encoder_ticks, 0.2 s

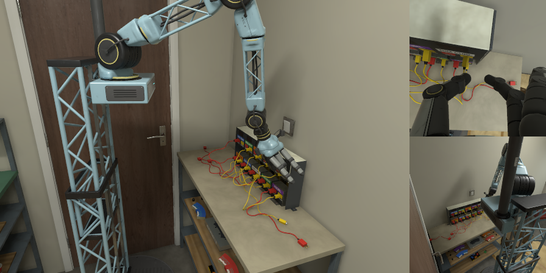R joints 24 62 14 113 2 -18 48, 727 -104 224, 45 5 -89, 31 -95 10, 29, tips 0 -27 176, 30 119 162, 0 25 178, -30 125 157. Torso joints 952. Base. Camera 285 -1076 737, 11 94 -34, 99 -11 2
2325,2748,2207,3330,2074,1843,2595,29,0,-27,176,30,119,162,0,25,178,-30,125,157,952,0,0,2048

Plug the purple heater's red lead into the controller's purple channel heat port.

2298,2733,2152,3329,2038,1850,2535,29,0,-27,176,30,124,156,0,25,178,-30,125,157,952,0,0,2048
